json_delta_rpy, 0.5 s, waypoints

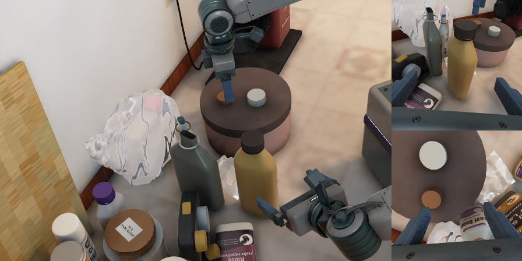R 532 -398 231, 0 1 -100, 21 98 1, 76. L 535 -35 250, 17 -89 -43, -98 -18 0, 110. Camera 783 556 1110, -11 -69 -72, -94 30 -15

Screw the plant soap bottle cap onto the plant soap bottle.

{"right": {"position": {"x": -5.0, "y": -50.6, "z": -34.8}, "rotation": {"roll": -0.5, "pitch": -0.3, "yaw": 22.0}}, "left": {"position": {"x": 0.0, "y": -0.1, "z": 0.1}, "rotation": {"roll": 0.0, "pitch": 0.1, "yaw": 0.0}}}
